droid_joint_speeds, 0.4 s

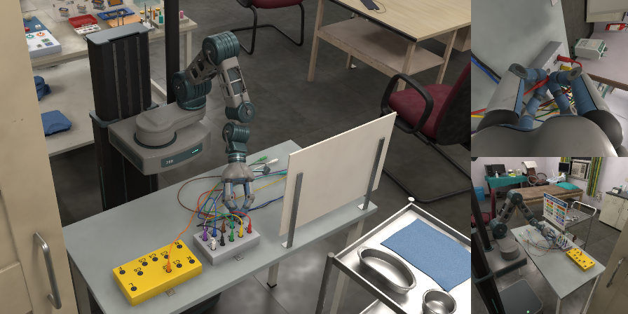R joints -92 92 31 127 27 -20 78, 524 16 66, 63 -43 -64, -2 -84 54, 8, tips 0 -20 157, 13 0 156, 0 6 156, -17 0 155. Torso joints 579. Base. Camera 1520 -892 1289, -60 53 -60, 63 77 5

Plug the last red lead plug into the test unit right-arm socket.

[0.00, 0.00, 0.00, 0.00, 0.00, 0.00, 0.00, 0.91, 0.000, -0.024, 0.006, 0.027, 0.000, 0.011, 0.000, 0.026, 0.011, -0.021, 0.005, 0.006, 0.000, 0.000, 0.000, 0.000]
